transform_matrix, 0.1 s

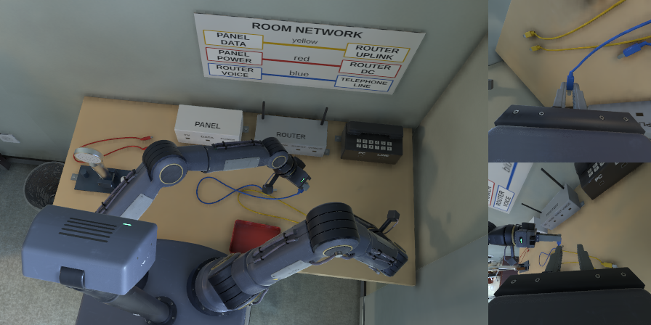R 316 -481 181, 68 44 -59, -6 -76 -64, 29. L 408 -364 109, -5 -48 -88, 59 70 -41, 12. Base. Camera -102 -260 1471, 38 6 -92, 13 -99 -1
right matrix: 0.728 -0.064 0.682 0.316 -0.475 -0.764 0.436 -0.481 0.494 -0.642 -0.587 0.181; gripper: 0.029
left matrix: -0.804 0.593 -0.047 0.408 0.540 0.695 -0.475 -0.364 -0.249 -0.407 -0.879 0.109; gripper: 0.012
base: 0.000 0.000 0.000

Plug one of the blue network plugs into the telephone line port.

left matrix: -0.881 0.470 -0.052 0.407 0.416 0.719 -0.557 -0.384 -0.225 -0.513 -0.829 0.115; gripper: 0.000
